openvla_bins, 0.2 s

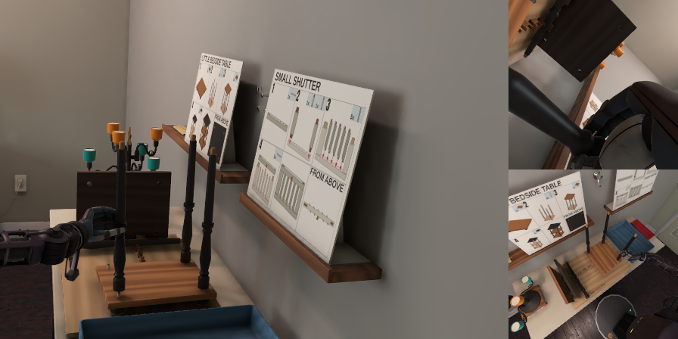R -324 137 1351, 86 -5 51, -50 -28 82, 19, tips 14 22 104, 18 51 105, 3 55 105, -11 52 102, -22 51 91. Base. Camera 707, 9 -97 -23

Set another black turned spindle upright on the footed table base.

127 130 126 128 128 128 13 128 128 128 128 128 128 128 128 128 128 128 128 128 128 128 128 128 128
